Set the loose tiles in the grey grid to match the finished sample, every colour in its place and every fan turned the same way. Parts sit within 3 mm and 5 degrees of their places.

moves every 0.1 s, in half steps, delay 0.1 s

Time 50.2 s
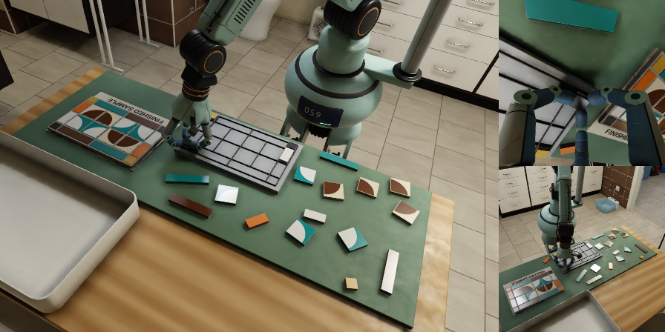C546 R476658417483598494409486538022t500480631i516509632m483509631e536536459

R504502502
R507502503
R507502503502500496500
R501504502507500481500
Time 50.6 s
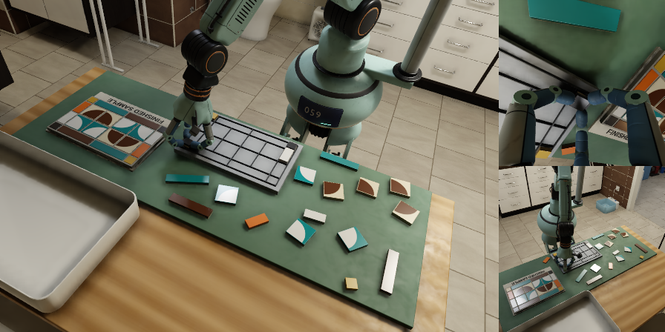C546 R477659418483598494409486538022t500480631i516509632m483509631e536535459

R496506500513500468500i490494493m510496495
R497506499510498475500
R500504500503498489500
R501502502
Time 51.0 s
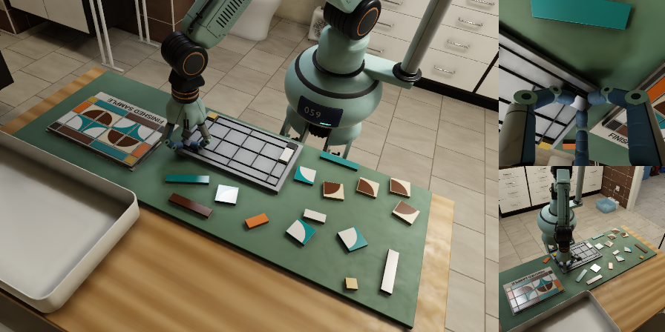C546 R477659418499600500407499537022t500480631i516509632m484509631e531541458

R501502502
Rt500504498i492495495m507497496
Rt500501500i497498499m503499499
Rt500499500i501500500m499500500
Rt500497500i503502500m497502500
